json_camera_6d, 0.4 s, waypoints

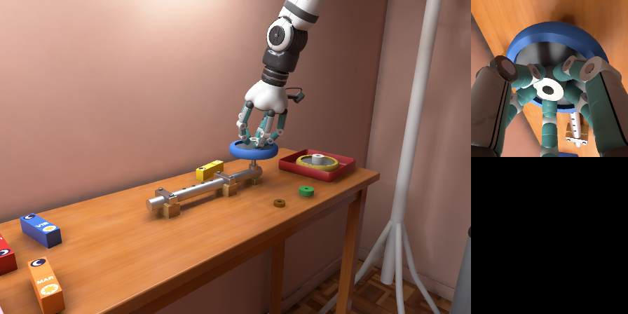R 49 -45 820, -25 86 45, -39 34 -86, 27, tips 0 -20 146, 20 -7 146, 13 18 147, -13 18 146, -22 -7 146. Camera 311, 1 -96 -29
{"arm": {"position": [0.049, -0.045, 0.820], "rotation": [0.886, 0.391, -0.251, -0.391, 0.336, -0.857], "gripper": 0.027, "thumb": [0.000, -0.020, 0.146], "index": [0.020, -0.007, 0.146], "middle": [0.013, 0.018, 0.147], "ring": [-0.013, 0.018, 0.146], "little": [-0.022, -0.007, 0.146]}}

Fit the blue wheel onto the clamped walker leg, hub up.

{"arm": {"position": [0.049, -0.035, 0.823], "rotation": [0.885, 0.391, -0.251, -0.391, 0.336, -0.857], "gripper": 0.012, "thumb": [0.000, -0.004, 0.137], "index": [-0.001, -0.002, 0.134], "middle": [-0.004, -0.001, 0.132], "ring": [0.000, -0.002, 0.132], "little": [-0.001, 0.004, 0.133]}}
